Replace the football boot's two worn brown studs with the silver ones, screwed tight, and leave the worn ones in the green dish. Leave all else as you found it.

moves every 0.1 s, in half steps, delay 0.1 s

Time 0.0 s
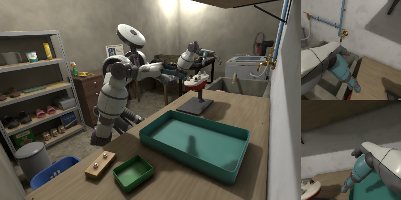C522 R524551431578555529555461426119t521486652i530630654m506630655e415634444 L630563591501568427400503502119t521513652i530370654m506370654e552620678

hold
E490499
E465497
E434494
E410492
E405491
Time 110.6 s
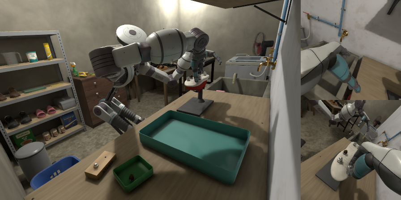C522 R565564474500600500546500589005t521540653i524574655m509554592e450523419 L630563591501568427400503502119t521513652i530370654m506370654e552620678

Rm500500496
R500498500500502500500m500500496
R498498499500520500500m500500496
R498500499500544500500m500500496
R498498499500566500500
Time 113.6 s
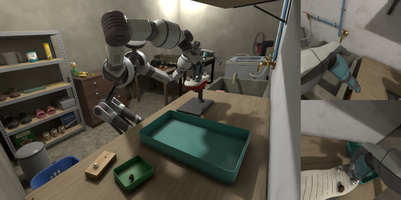C522 R564564474499600500545500411011t520536653i523579655m509555579e458494433 L630563591501568426400503502119t521513652i530370654m506370654e552621678

R498498499501394498500t501500500i500501500m500497505e406596431
R501500498501400498500m500499508
R502500497501404498500m500500505
R501500498501408498500m500500503
R501500498503412499500m500500503
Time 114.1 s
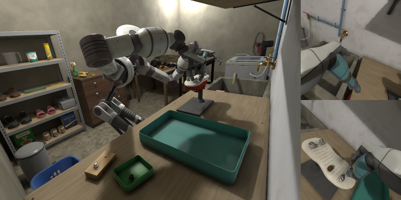C522 R564564474499600499596500471010t521537653i523580655m509554586e442511422 L630563591501568426400503502119t521513652i530370654m506370654e552621678

R501500498503416499500
R503500499503420499500m500500503e495546485
R503500499503420499500m500500503
R503500499502420501500
R503500499502420501500m500501503
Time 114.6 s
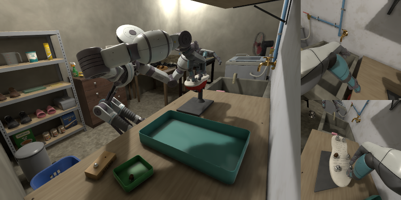C522 R564564474500600499590500543010t521537653i523580655m509553590e438522418 L630563591501568427400503502119t521513652i530370654m506370654e552621678

R502500501502418501500
R502502501502420501500t501501500i500499500
R502502501502442504500t500504500i500496500
R502500501502468504500
Rt500504500i500496500
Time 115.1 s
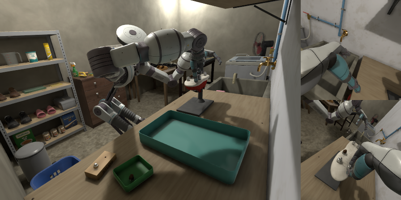C522 R565564474500600500548500588006t521539653i523577655m509554593e449522419 L630563591501568427400503502119t521513652i530370654m506370654e552621678

R500498500500496500500t500504500i500496500
Rt500501500i500499500
Rt501504499i501496499m500500498
Rt501507498i501493498m500499496
hold
R499500502500504500500t501508498i501492498m500500496
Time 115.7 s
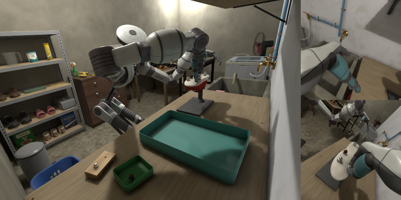C522 R565564474500600500546500589003t521541653i524575655m509554590e450522419 L630563591501568427400503502119t521513652i530370654m506370654e552621678

R499500502500524500500m500500496
R500500500500546500500i501493498m500500496
R498498499500566500500m500500496e451508492
R498498499501576498500
R498500499501580498500m500500496
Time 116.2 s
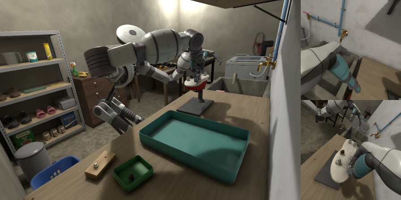C522 R565564474499600500574501567002t520541653i524574655m509554584e442523418 L630563591501568426400503502119t521513652i530370654m506370654e552621678

R499498502501580498500
R499498502501580498500m500501497
R499498502499580497500e493476508
R499498502498582499500
R501500503498582499500t503508498m500501498
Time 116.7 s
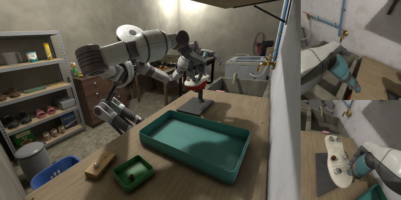C522 R564564474499600501600500509003t520541653i524574655m509555580e437519419 L630563590501568426400503502119t521513652i530370654m506370654e552621678

R501500503500586500500
R501500503500592500500e554428534
R501500503497596501500
R502500504497604501500
R502500504499612502500
